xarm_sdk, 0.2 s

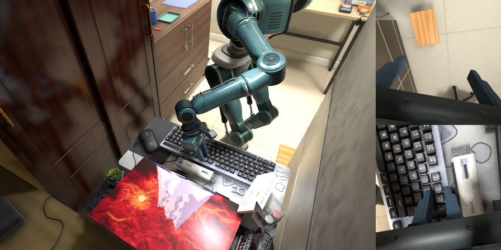R 272 -605 48, 32 13 -94, 36 -93 -1, 21. L 432 279 189, 0 0 -100, 0 100 0, 110. Base. Camera 615 -993 753, -51 46 -72, 67 74 0
right.set_servo_cartesian([271.6, -604.7, 48.0, -179.4, -20.0, 21.0])
right.set_gripper_position(164)
left.set_servo_cartesian([432.1, 279.4, 188.9, -180.0, 0.0, -180.0])
left.set_gripper_position(850)
base.move(0.0, 0.0, 0.0)

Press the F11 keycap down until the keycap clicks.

right.set_servo_cartesian([270.8, -605.4, 55.0, -179.4, -20.0, 19.5])
